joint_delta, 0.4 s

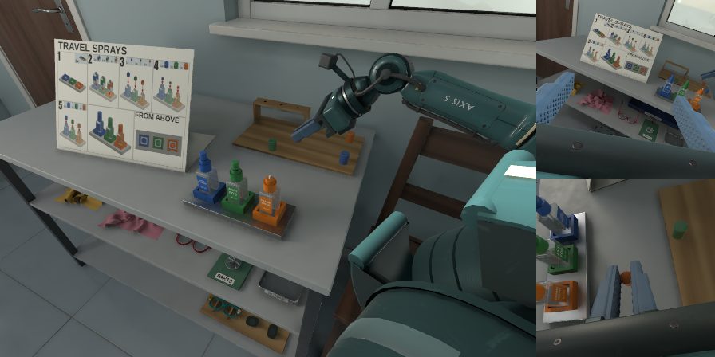R joints 116 105 -108 114 -78 56 -22, 424 -438 138, 64 33 -70, 46 -89 1, 13. L joints 5 34 54 134 -73 83 -16, 342 312 284, 71 -70 -7, -70 -71 3, 110. Torso joints 253. Base. Head -41 40. Camera 93 -56 431, 58 -50 -64, -66 -75 0

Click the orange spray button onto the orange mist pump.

R524532541660498552585487 B500500500
